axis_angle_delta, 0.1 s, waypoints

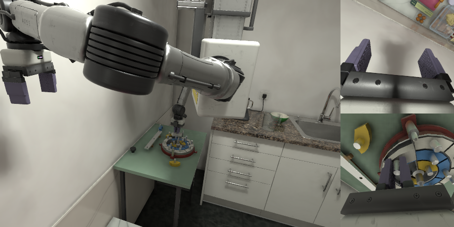R 134 -519 913, 0 0 -100, -92 40 0, 13. L 525 358 1427, 0 0 -100, 0 100 0, 94. Base. Camera 183 814 1572, 1 -93 -36, -100 -3 6

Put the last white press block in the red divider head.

right position: 0.0 0.0 -2.0; rotation: -0.38 0.35 -0.85 0.2; gripper: 0.0
left position: 0.0 0.0 0.0
base: 0.0 0.0 0.0
